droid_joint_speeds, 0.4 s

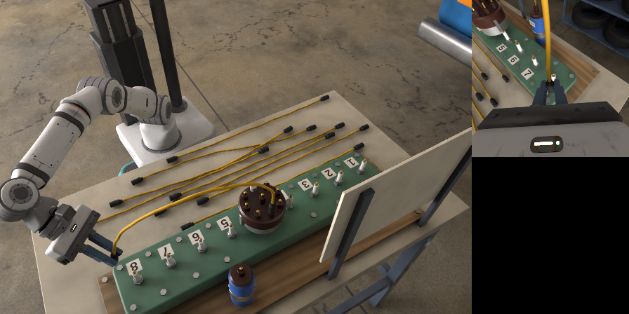R joints 44 38 51 46 86 -88, 650 -347 149, 56 46 -69, 66 -75 4, 15. Torso joints 196. Base. Camera 1095 -310 867, -55 36 -76, 57 82 -3

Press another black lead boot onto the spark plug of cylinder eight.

[-0.02, 0.04, 0.14, 0.51, -0.17, -0.05, 1.00, 0.000, 0.000, 0.000, 0.000]
